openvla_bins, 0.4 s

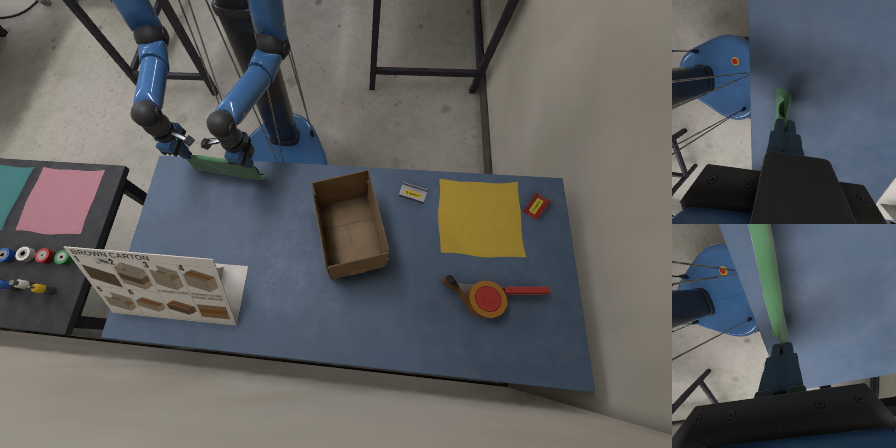R -518 -240 1131, 6 31 95, -18 94 -29, 2. L -297 -205 1104, 7 30 95, -18 94 -28, 3. Base. Camera 1067, -6 -34 -94

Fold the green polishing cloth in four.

126 140 129 131 129 127 0 127 141 129 129 129 128 2 128 128 128
